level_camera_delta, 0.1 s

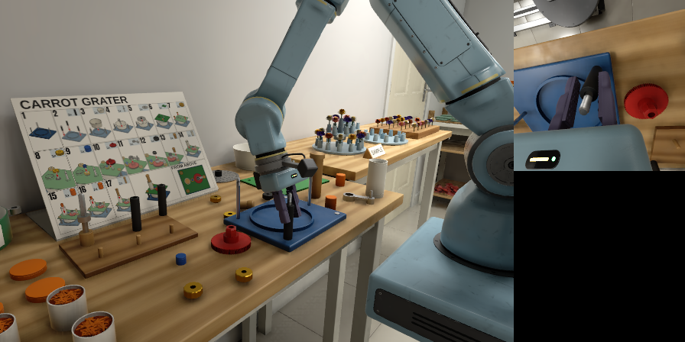R 60 263 609, 26 94 -21, -66 2 -75, 26. Camera 328, 0 28 96, 100 -2 0

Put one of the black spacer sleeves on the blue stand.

R500500500500500500505
